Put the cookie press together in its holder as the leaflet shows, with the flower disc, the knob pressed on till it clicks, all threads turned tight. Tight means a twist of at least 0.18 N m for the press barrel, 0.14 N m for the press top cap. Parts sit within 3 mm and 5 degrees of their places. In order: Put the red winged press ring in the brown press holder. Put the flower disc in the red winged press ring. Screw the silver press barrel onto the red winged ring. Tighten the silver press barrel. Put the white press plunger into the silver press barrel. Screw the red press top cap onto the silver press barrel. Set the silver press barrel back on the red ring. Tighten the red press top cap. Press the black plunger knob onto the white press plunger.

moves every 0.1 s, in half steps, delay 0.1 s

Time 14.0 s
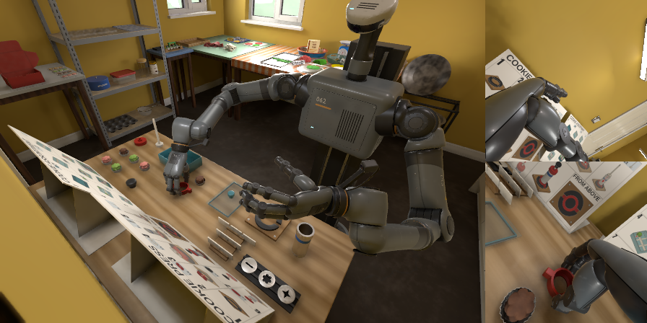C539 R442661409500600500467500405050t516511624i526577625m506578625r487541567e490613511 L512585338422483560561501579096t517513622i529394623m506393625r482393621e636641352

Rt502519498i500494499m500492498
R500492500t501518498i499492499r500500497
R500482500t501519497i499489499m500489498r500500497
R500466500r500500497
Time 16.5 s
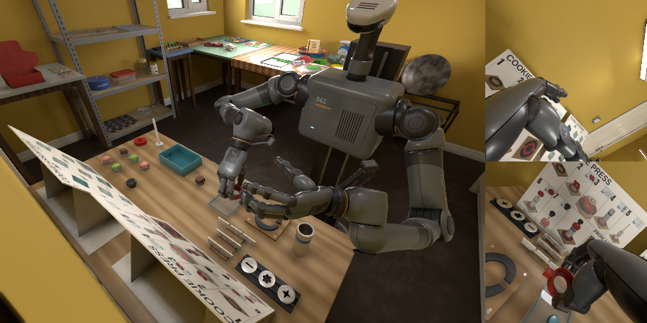C539 R496640381499600500447500415047t517513624i526577625m506576625r486542557e484620485 L512584338422483560561501579096t517513622i529394623m506393625r482393621e636640352

R612530468499508497500
R595540483499506497500
R566548492
R537548496
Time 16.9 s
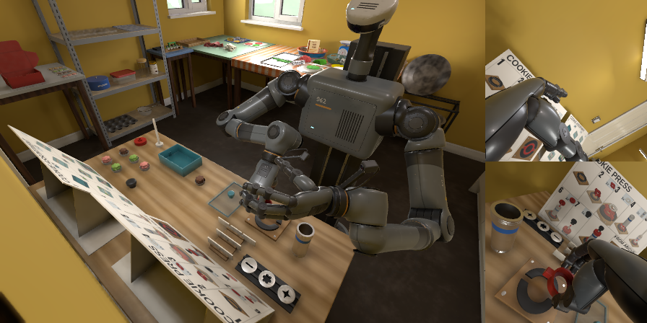C539 R519647373501600500442501419047t517513624i526577625m506576625r486542557e489629467 L512585338422483560561501579096t517513622i529394623m506393625r482393621e636640352

R516540499
R503526499
hold
hold
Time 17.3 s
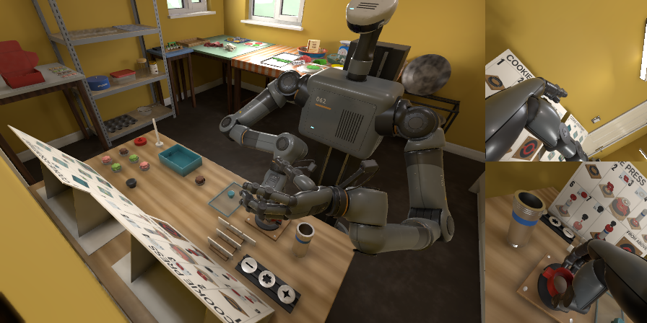C539 R524656373502600500442501419047t517513624i526577625m506576625r486542557e491632467 L512585338422483560561501579096t517513622i529394623m506393625r482393621e636640352

hold
R492500497499502497500
R486502495
R490502498499502497500
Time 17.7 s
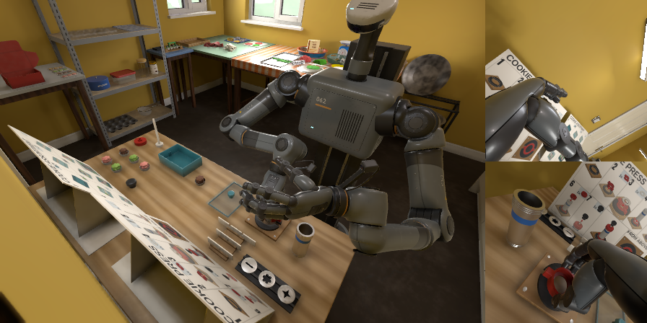C539 R523656372502600500441501419047t517513624i526577625m506576625r486542557e491632467 L512585338422483560561501579096t517513622i529394623m506393625r482393621e636641352

R496500499
hold
hold
R502502501501500503500
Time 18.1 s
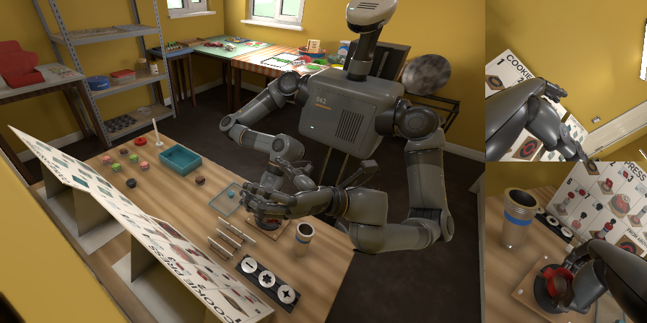C539 R522656372504600500441502420047t517513624i526577625m506576625r486542557e491632468 L512584338422483560561501579096t517513622i529394623m506393625r482393621e636641352

R502506501499498504500
R501508498
R500508500
R500508500500498500500
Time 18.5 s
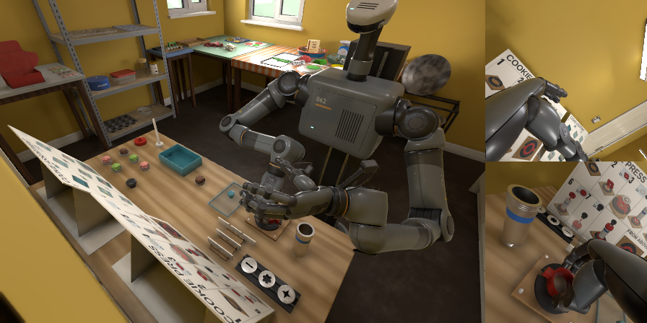C539 R522657372502600499441500419047t517513624i526577625m506576625r486542557e491632468 L512584338422483560561501579096t517513622i529394623m506393625r482393621e636641352

R500506500500496500500
R500504500500502500500
R500504500500508500500
R502504501500504500500
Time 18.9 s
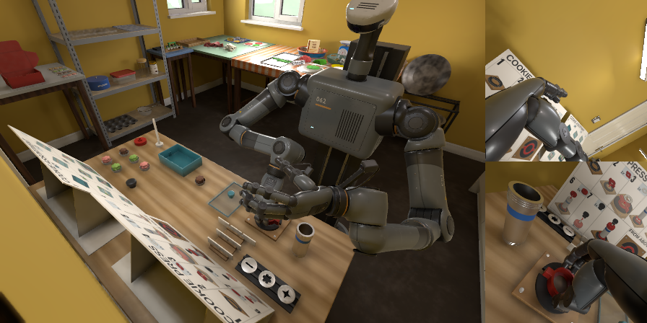C539 R522659372502600499441501419047t517513624i526577625m506576625r486542557e491633469 L512584338422483560561501579096t517513622i529394623m506393625r482393621e636641352

R502504501500496500500
hold
R500502500500500500500
hold
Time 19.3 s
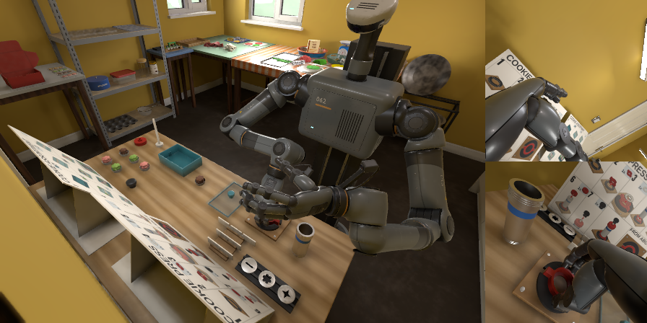C539 R522659372502600499441501419047t517513624i526577625m506576625r486542557e491633469 L512584338422483560561501579096t517513622i529394623m506393625r482393621e636641352

R500500500
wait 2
Rt500510499i500495499m500495499
Rt500501500i500499500m500499500
R500500500500502500500t500499500i500501500m500501500
Rt500499500i500502500m500502500
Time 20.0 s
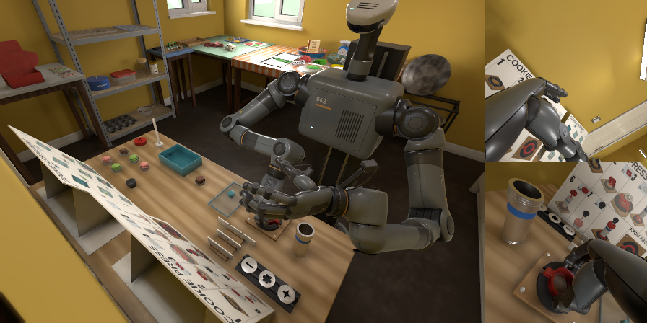C539 R522659372502600499441500419049t517512624i526577625m506577625r486542557e492633469 L512584338422483560561501579096t517513622i529394623m506393625r482393621e636641352

R500498500t500499500i500503500m500503500
R500496500t500498500i500503500m500503500
R500480500t500493500i501509500m500510500r500499504
R500464500t500488500i501513500m500514500r500498506e491486489
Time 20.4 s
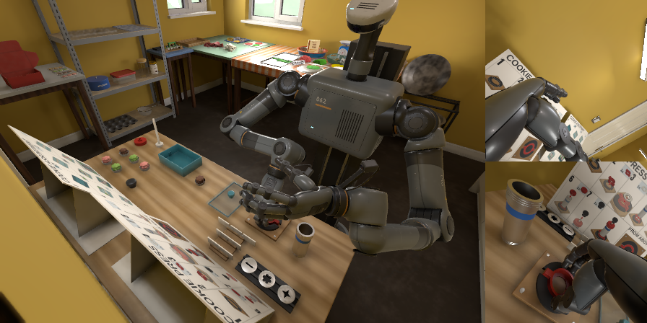C539 R522659372502600500440501420054t517510624i527581625m506580625r486542557e492633468 L512585338422483560561501579096t517513622i529394623m506393625r482393621e636641352

R500460500t500486500i501515500m500516500r500498507
R499466502t500491500m500510500r500499505
R500480500r500500504
R500492500
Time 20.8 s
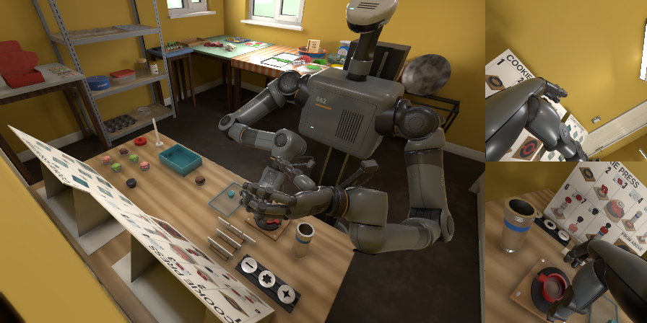C539 R522651372502600499440500420085t516495624i528597625m506597625r487540564e490631466 L512585338422483560561501579096t517513622i529394623m506393625r482393621e636640352

hold
Rr500500501
hold
Lm500507500r500502500
Lm500533495r502520501
Lm500555474r504551488
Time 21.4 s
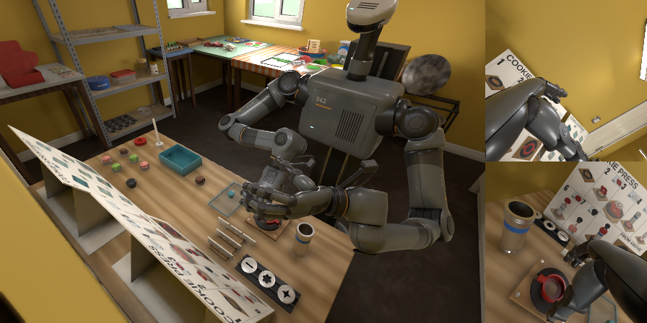C539 R522651372502600499440501420086t516495624i528597625m506597625r487540567e490631466 L512585338422483560561501579096t517513622i529394623m506398625r482395621e636640352

Li500501500m500550458r505561459
Lm500527462r503542450
Lm500508479
Lm500503493
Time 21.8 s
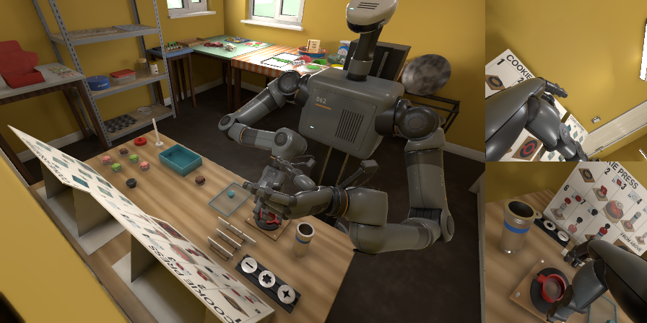C539 R522651372502600499440501420086t516495624i528597625m506597625r487540567e490631466 L512584338422483560561501579071t517513622i529395624m506455582r487460578e636640352

Lm500501494r500500494
R494498501 L501504498497500498500t500497501i499508502m500500496r500499495
R470484508499506502500 L507528490487500486500t500492502i499513502
R443470516499512504500 L513554482476498471500t500488501i499515498
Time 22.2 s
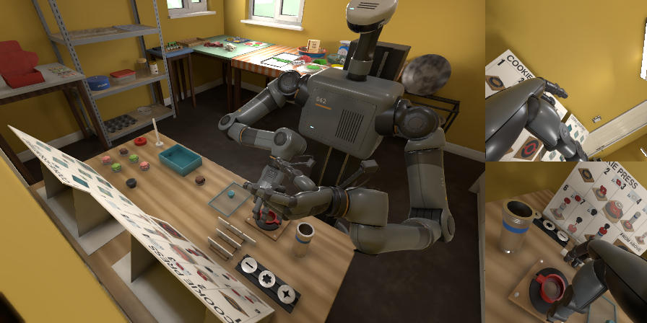C539 R521650372502600499440500420086t516495624i528597625m506597625r487540567e490630466 L512586338422486561561501579067t517511622i528400625m506456575r487460567e636640352

R416464522499518504500 L515564479467498460500t500490501i499511495
R397464529499524504500 L514562480463498455500t500490498i500509491
R391468541501528503500e481470552 L510558482461498454500t500489491i500504493
R393470552503532499500 L507552486460498453500t500490491i500502497
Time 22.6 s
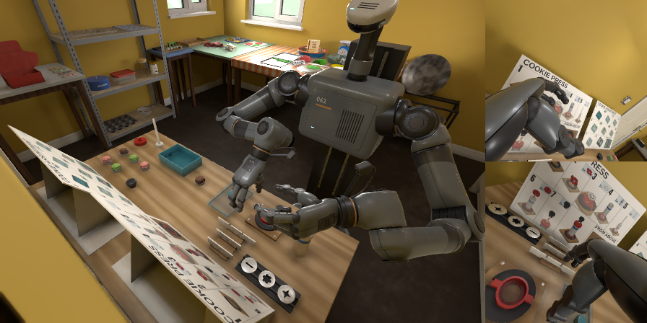C539 R502642378499600499429498430086t516495624i528597625m506598625r487540567e487627473 L515600333422524558560503580044t517497623i527417618m506456575r487460566e644631345

R398470563501534498500 L509550487458496452500t500489499i499508498m500500498r500500499
R403472569501536498500 L509548487460496453500t500503502i500501498m500500499r500501500
R408472577503536499500 L506548487460498453500t500500497i500499499m500500501e487448474
R409472578502536501500 L506548487460498453500t501493497i500505500m500500499r500500499
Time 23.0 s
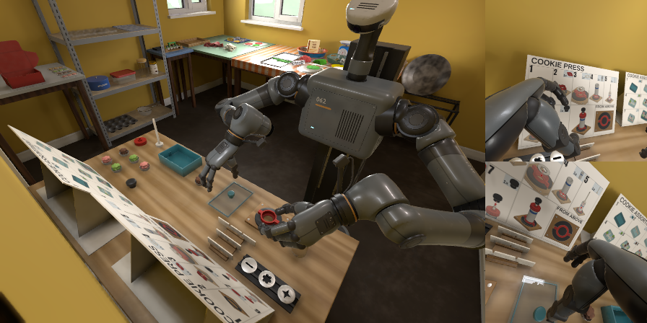C539 R480636392500600499413500450086t516495624i528597625m506598625r487540567e485622487 L517613330436564543560506580034t517489619i527421615m506456574r487460566e647617337

R406474576497538505500 L506552487460498453500t500501497i500499499m500500501r500499500
R405474570492538512500e510478563 L505554489460496455500t500499500i500502499m500501500
R403476562487534523500 L506560487459496454500t500494499i500507497m500500498r500500498
R400478557483530532500 L506564487461498454500t500501500i500499500m500499500r500500501
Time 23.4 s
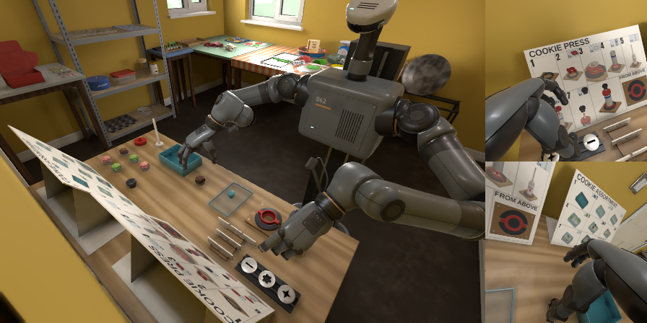C539 R460630408494600495403493476086t516495624i528597625m506598625r487540567e486617500 L520626326462591518561510579032t517487615i527422614m506457575r487459566e641608333

R402480561482528534500 L505570486465498459500t500504497i501495500m500500501
R408482565484526530500 L505572486471498465500
R425486560489518519500 L508562488480498479500
R439490550495510511500e519492535 L507544493493500493500
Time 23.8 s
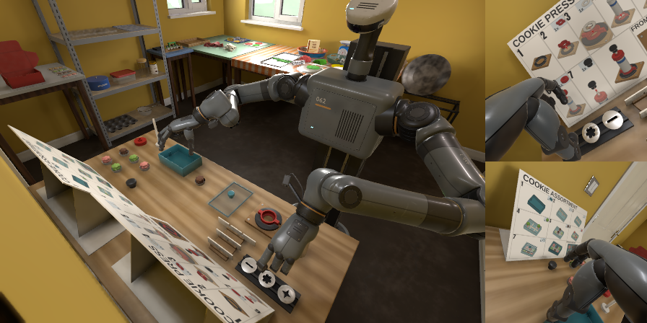C539 R439625421471595487405470496086t516495624i528597625m506598625r487540567e492615513 L522641322489599495562511577035t517489613i527419614m506456575r487459567e632604331

R453496536e513492524 L505524496
R467502523e508496513 L501508498500500500500
R482504512
hold
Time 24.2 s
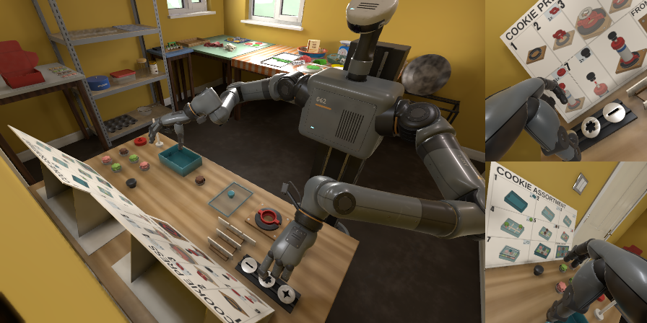C539 R430624428468594486406467499086t516495624i528597625m506598625r487540567e495614519 L523645321490599493563511577035t517489612i527419614m506456575r487459567e632606331

hold
hold
hold
L493524503505500493500
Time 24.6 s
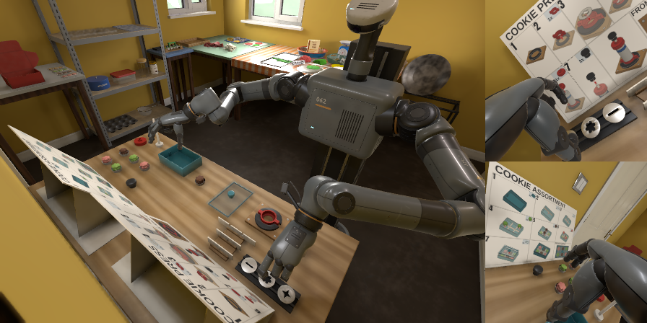C539 R430625428468594486406467499086t516495624i528597625m506598625r487540567e495614519 L522645321490599493562511577035t517489612i527419614m506456575r487459567e632606331

L487548505508498488500
L484558506508498488500e467526509
L488556504507500490500
L493548503506500495500
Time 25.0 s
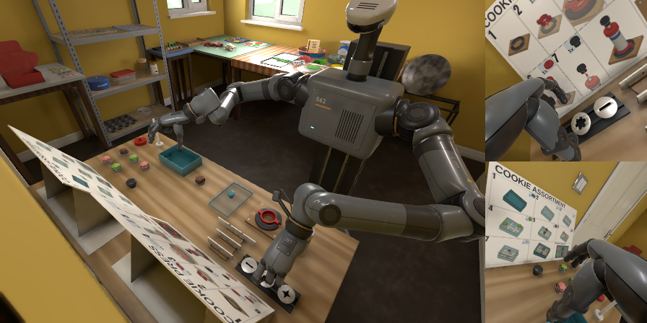C539 R429625428468594487406467499086t516495624i528597625m506598625r487540567e495614519 L520655322498600498562503578035t517489612i527419614m506456575r487459567e627609332

L497538501502500497500
L499534502
L500530500
L500518500
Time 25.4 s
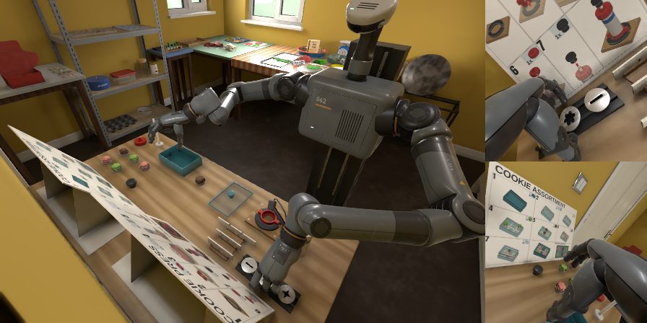C539 R430625428468594486406467499086t516495624i528597625m506598625r487540567e495614519 L519663323501600500562500578035t517489612i527419614m506456575r487459567e625612334

hold
hold
L501498503t500497496i500503496
L502496504t500495495i500505495
Lt500495496i500505496
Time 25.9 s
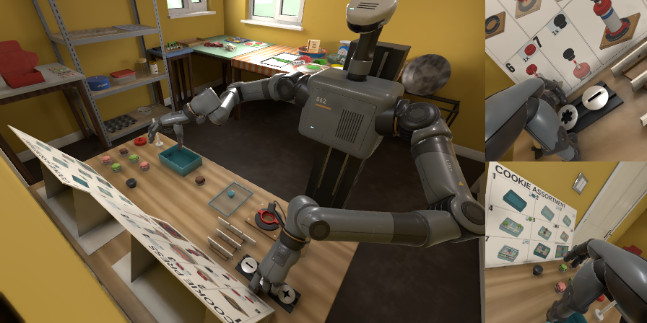C539 R430625428468594486406467499086t516495624i528597625m506598625r487540567e495614519 L519665323500600500562500578034t517488611i527420612m506456575r487459567e625613334

Lt500495498i500504499
Lt500495500i500505500
Lt500495500i500505500
Li500505500
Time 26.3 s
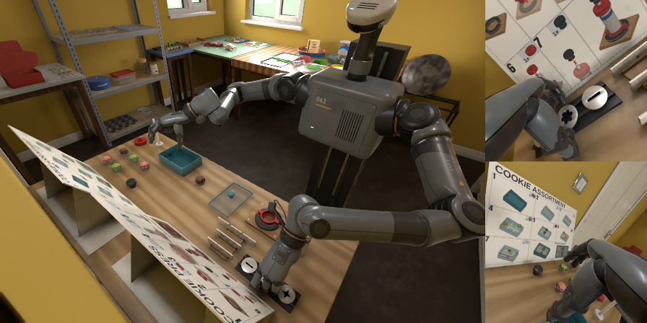C539 R430625428468594486406467499086t516495624i528597625m506598625r487540567e495614519 L520664323500600500562500578024t517482608i526426609m506456575r487459567e625613334

Lt499500500i500501500
Lt500500499i500502499m500500499r500500499
Lt501498499i500504499m500500497r500500497
Li500503499
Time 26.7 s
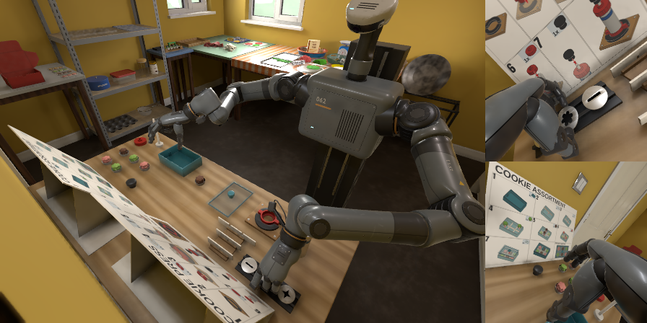C539 R430625428468594486406467499086t516495624i528597625m506598625r487540567e495614519 L520664323500600500562500578022t517481608i526428609m506456575r487459567e625613334

Lt501496499i500504499m500500497r500500497
Lt500496499i500505499m500500497r500500497
L500498500m500500497r500500497
L500492500m500500497r500500497
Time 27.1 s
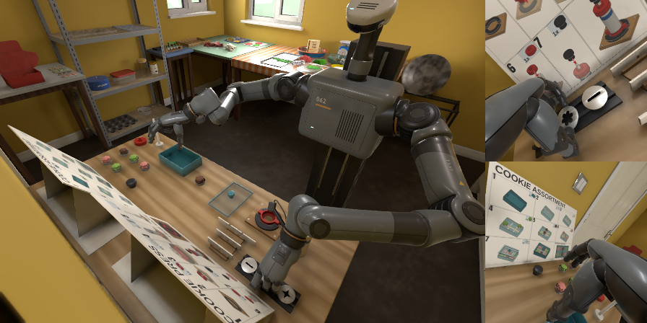C539 R430625428468594486406467499086t516495624i528597625m506598625r487540567e495614519 L520664323500600500562500578022t518481608i526428609m506456571r487459563e625613334

L500486500
L500478500m500500497r500499498
L500470500
L500462500
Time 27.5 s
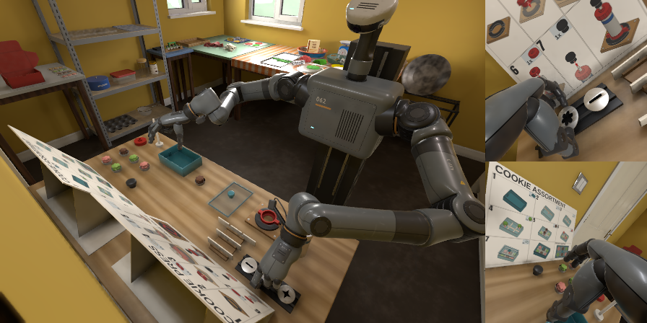C539 R430625428468594486406467499086t516495624i528597625m506598625r487540567e495614519 L520662323500600500562500578022t517481608i526428610m506456568r487459560e625611333

L500460500
L499472502
hold
hold
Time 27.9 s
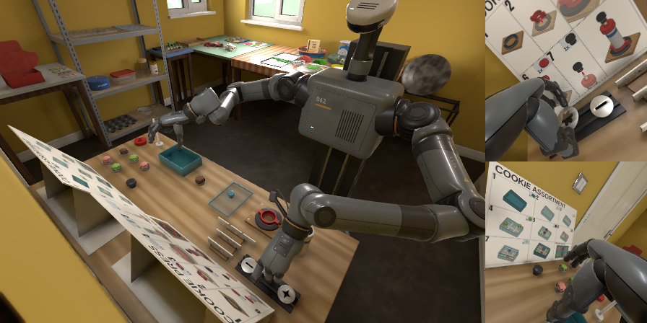C539 R430625428468594486406467499086t516495624i528597625m506598625r487540567e495614519 L520654323500600500562500578022t517481608i526428610m506456566r487458559e625608332

Lm500499499r500499499
L502496501
L502476508499500502500e503500499
L501456523497500505500
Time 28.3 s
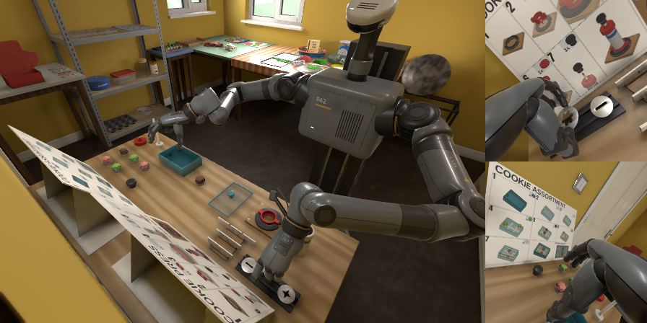C539 R430625428468594486406467499086t516495624i528597625m506598625r487540567e495614519 L520654324500600500562500578023t517481608i526428610m506455565r487457558e625608332

L504448554492498512500
L508448583491498516500
L509464603494498513500
L507480609
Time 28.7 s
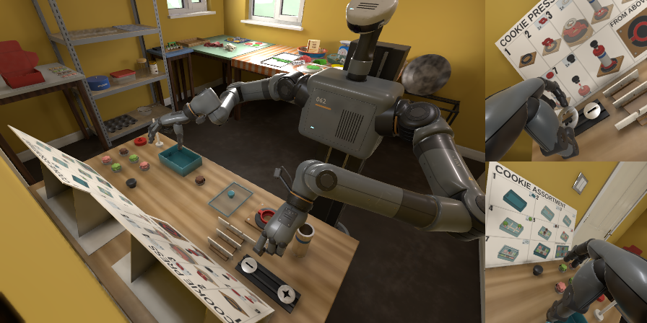C539 R430625428468594486406467499086t516495624i528597625m506598625r487540567e495614519 L521643337491599495561510579023t517481608i526428610m506455565r487457558e626607332

L505498613503500499500e456518511
L503512612505500493500e446520514
L503530604506498487500e433496512
L502542592506498485500e431474508
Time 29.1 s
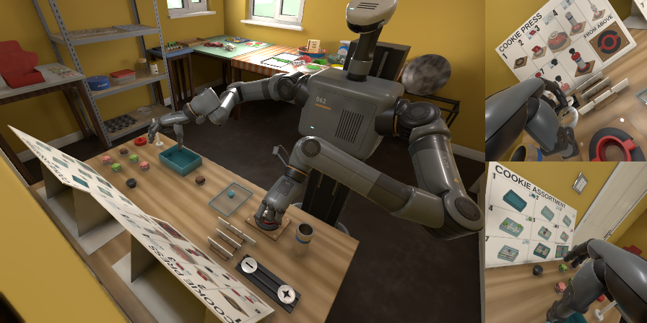C539 R430624428467594487406467499086t516495624i528597625m506598625r487540567e495614519 L522643361492600496561508579023t517481608i526428610m506455565r487457558e618609334

L501552559504500488500e453486509
L501552530503500492500
L502542511
L502528501
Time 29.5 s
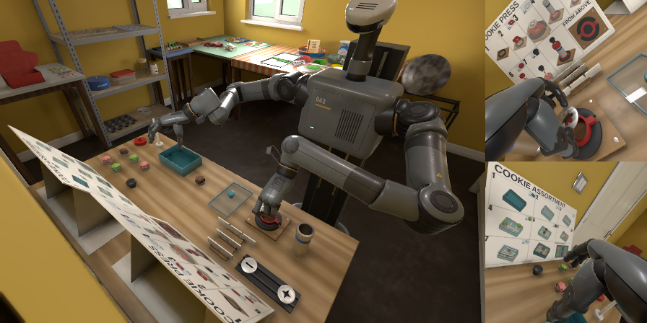C539 R429625428468594486406467499086t516495624i528597625m506598625r487540567e495614519 L522654372500600498561501580023t517481608i526428610m506455565r487457558e608607336

L500514500
hold
L500500500
hold
